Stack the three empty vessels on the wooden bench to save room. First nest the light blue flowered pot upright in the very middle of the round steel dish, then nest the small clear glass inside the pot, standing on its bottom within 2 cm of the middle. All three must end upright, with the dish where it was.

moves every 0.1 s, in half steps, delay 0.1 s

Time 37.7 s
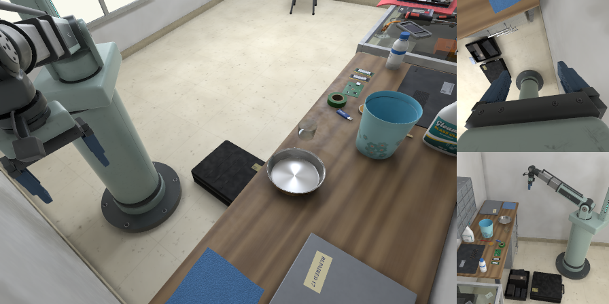C548 R425590318503600494429498430094e413542342

hold
R507500503500496500500
R518500509500488500496
R540500522498472498500
R564500535498456498493
R581500542496444499500
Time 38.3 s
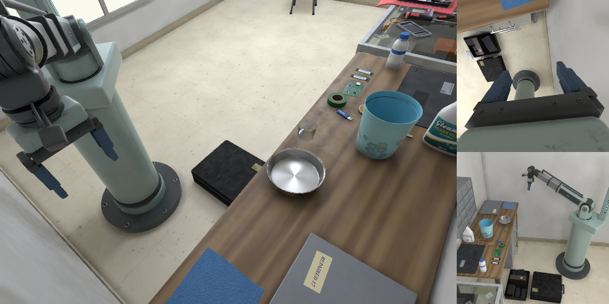C548 R431590321504600494440498420087e416542344

R590500547496436499496
R593500550496434499500
R595500548494436499497
R595498548494436499500
R593498550494434499497
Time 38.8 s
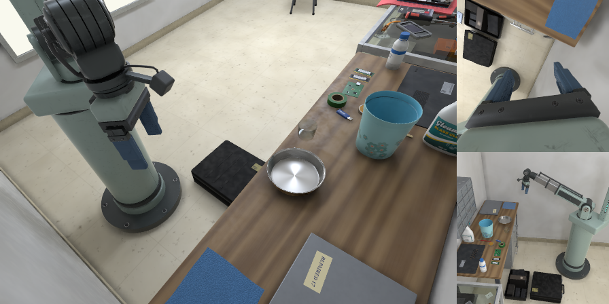C548 R456590334509599493497493400080e435542356

R593500550493434497500
R593500548493436497496
R593500550492436499500
R595500550490434500497
R595498550490434498500
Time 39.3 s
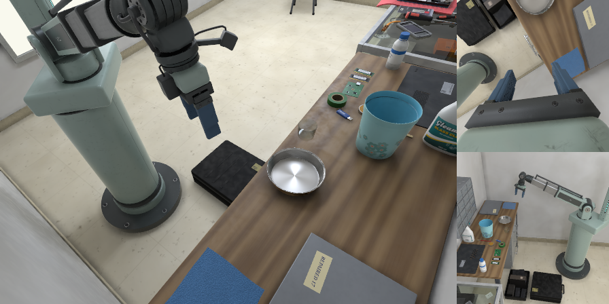C548 R482590348514599492556486418070e455542368

R595498550490434498496
R595500548488436500500
R593500548488436500497
R595498552488434500500
R593498550486436498496
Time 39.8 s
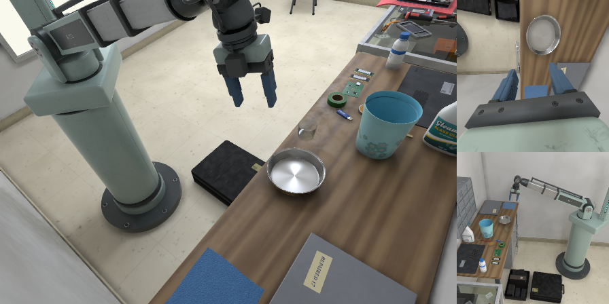C548 R508590362519598491593479469063e476542379

R595500548486436498500
R595500550486436500497
R597502550484436500500
R593502548484436500496
R592504546484436500500
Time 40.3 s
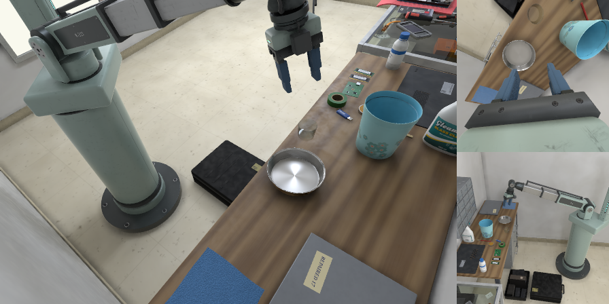C548 R535590376524597490593480531053e498542391

R594506546482436499497
R594508546482438499500
R594510546482438501497
R596512546480436501500
R594514544478438501497
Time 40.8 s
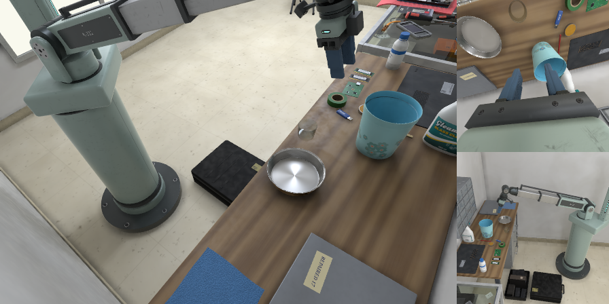C548 R561592389530595490557491581046e519544402

R592516542480440501500
R585516539480444501500
R568512532484456500500
R544508520490470500500
R522504509496484499500
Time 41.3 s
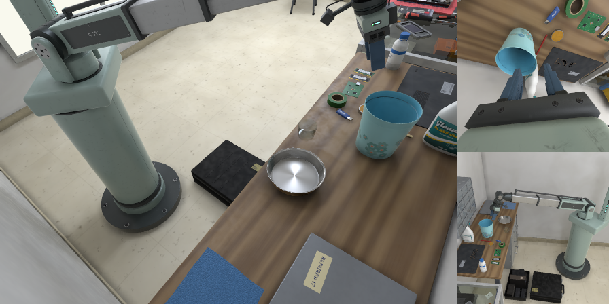C548 R583596399534594489512507599043e539548412

R509502505
hold
hold
R500502498
R502510498
R506522497
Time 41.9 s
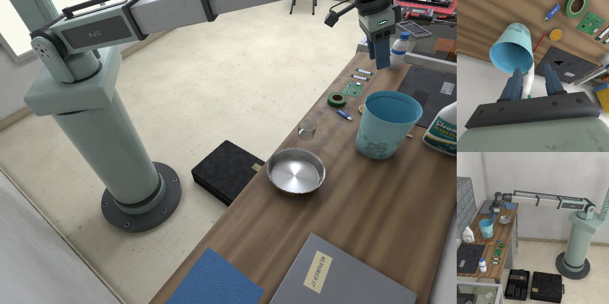C548 R585597399535593490507508599043e542549413

R513542494
R519560491
R523570490
R523574490498500500496
R523574490
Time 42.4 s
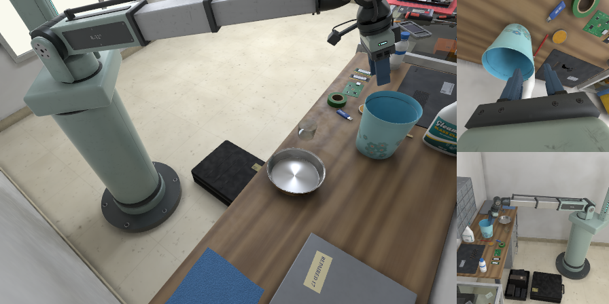C548 R588609398535593490507508599043e545560411

R523570490500502500493
R521562491
R519550493
R514536496
R510526498
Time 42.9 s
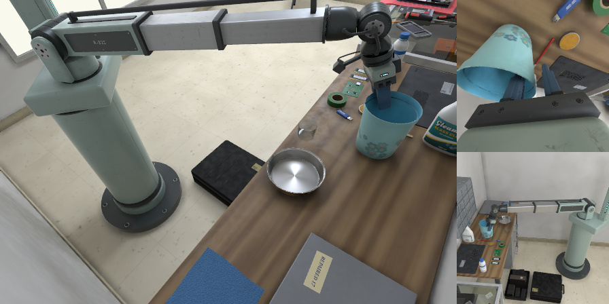C548 R594627395534593489508509599036e551576409

R504512499
hold
R500500500500500500464
hold
hold
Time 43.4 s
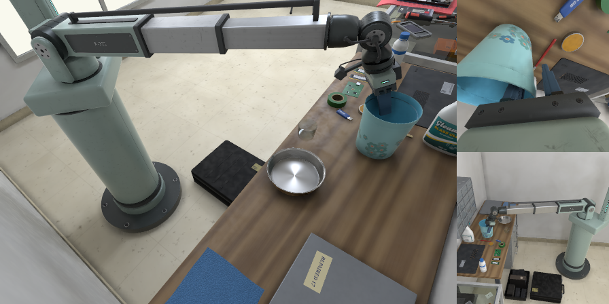C548 R596631395534593489508509599036e552579409

hold
hold
hold
hold
hold
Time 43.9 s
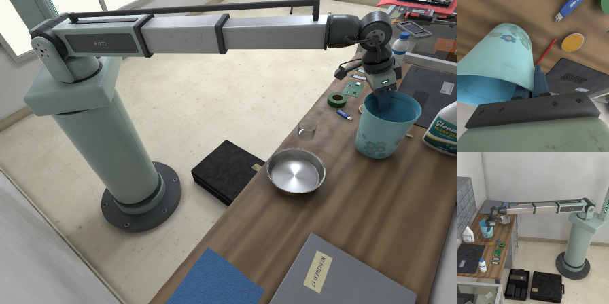C548 R596631395534593489508509599011e552579409

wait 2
R496488499
R491472495500502500500
R478452491500504500500
R465440485500506500500
R446442478500508500500
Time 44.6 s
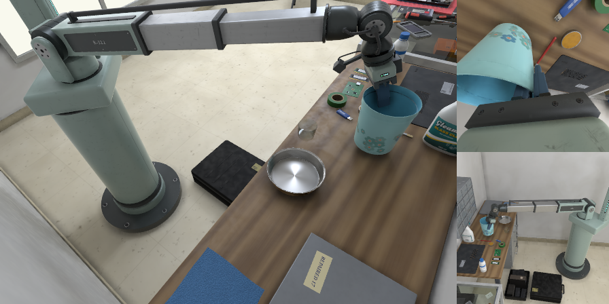C548 R592623394534593488510509599011e550574408

R433452472500508500500
R418468464500508500500
R404478458498510500500
R400488459498510500500
R400498459500508500500
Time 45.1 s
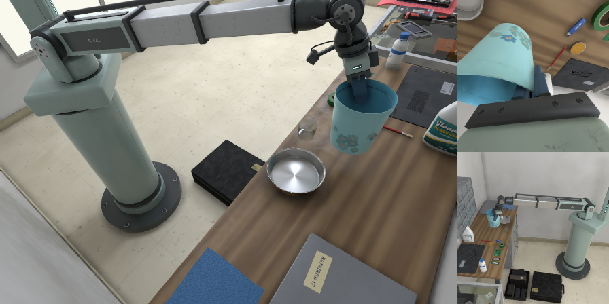C548 R571613384533593485519509598011e531564403

R400502459500508500500
R400502457500508500500
R407504462498508500500
R416506465498508500500
R437506473
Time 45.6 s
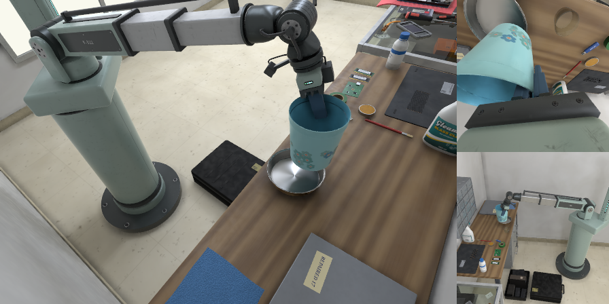C548 R544614373532593483526509596011e506565395

R463504485500502500500
R485502492
hold
R500500500
hold
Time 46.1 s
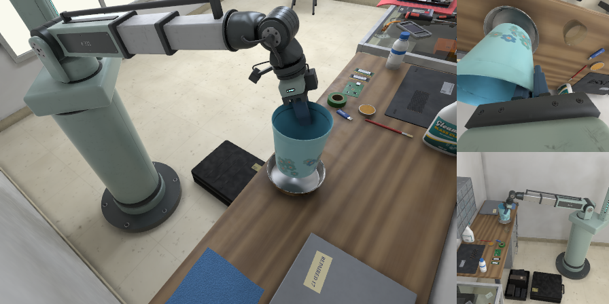C548 R537615370532593482528509596011e497566392

R500502500
R502510498500500502500
R501520496
R501532496
R499542496502502500500
R500540498
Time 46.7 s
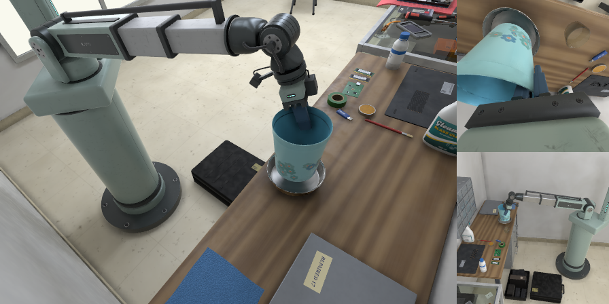C548 R537619370531593482528509596011e498569392

R500528500500500502500
R500522500
R500516500
R500508500
hold
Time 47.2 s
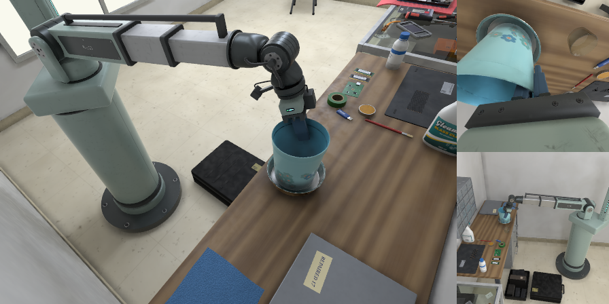C548 R537627369531594483528508596011e498576391

hold
R500502500500500500522
hold
hold
hold
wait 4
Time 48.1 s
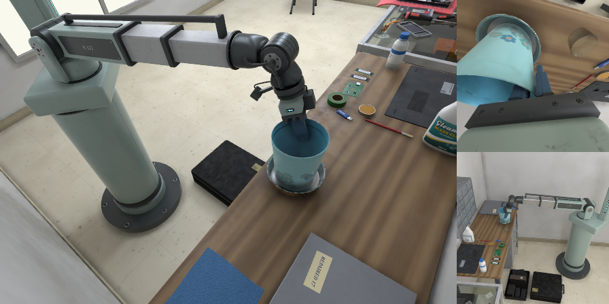C548 R537627369531594483528508596022e498576391

hold
hold
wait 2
R498490502
R493476505500500500505
R485458508
